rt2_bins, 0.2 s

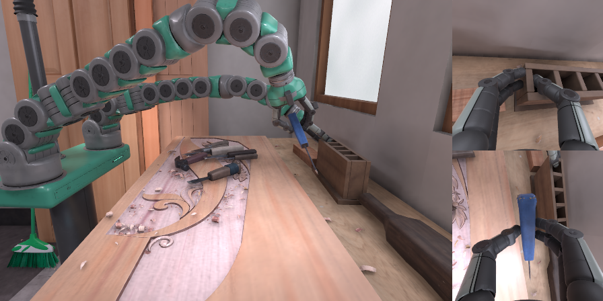R 885 -240 210, 35 44 -83, 92 -3 38, 18, tips 0 -18 145, 12 18 146, -12 18 147. L 1039 -12 119, 77 -21 -60, -9 -97 23, 8, tips 0 14 145, 12 -11 147, -12 -13 147. Camera 756 -955 333, -9 96 -26, 100 9 -1

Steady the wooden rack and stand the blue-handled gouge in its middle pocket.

0 140 136 142 149 122 109 247 128 128 128 128 128 128 128 128 128 128 128 128 128 128 128 255 128 128 128 128 128 128 128 128 128
